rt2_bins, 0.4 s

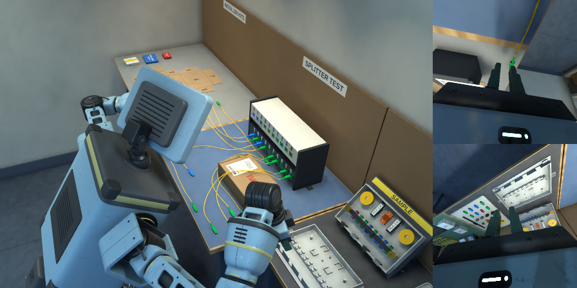R 449 -417 271, 37 -10 -92, 29 96 1, 19. L 361 560 59, 3 45 -89, -100 5 0, 19. Base. Camera -5 -982 1149, 31 73 -61, 92 -39 0

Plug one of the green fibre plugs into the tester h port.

0 128 128 128 128 128 128 210 111 152 120 127 128 139 212 128 128 128
